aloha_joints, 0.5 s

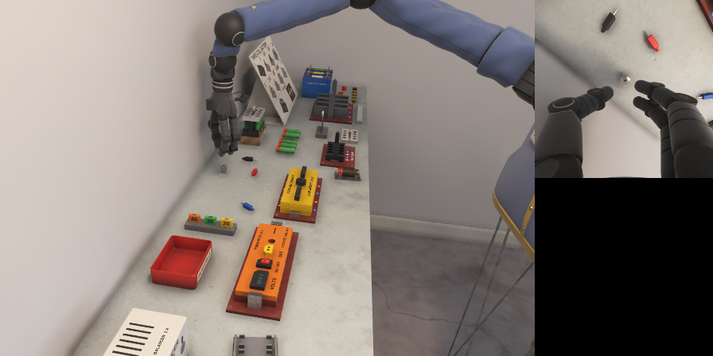R joints 113 32 -125 77 -72 23 8, 925 -321 93, 2 1 -100, -58 82 0, 33, tips 0 -29 176, 15 27 178, -15 27 178. Torso joints 618. Base. Camera 711 946 670, 5 -88 -47, -100 -8 4
[1.979, 0.557, -2.181, 1.348, -1.250, 0.405, 0.144, 0.22, 0.000, -0.029, 0.176, 0.015, 0.027, 0.178, -0.015, 0.027, 0.178, 0.618, 0.000, 0.000, 0.000]

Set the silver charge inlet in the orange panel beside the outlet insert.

[1.939, 0.546, -2.194, 1.325, -1.232, 0.397, 0.163, 0.22, 0.000, -0.029, 0.177, 0.015, 0.027, 0.178, -0.015, 0.027, 0.178, 0.619, 0.000, 0.000, 0.000]
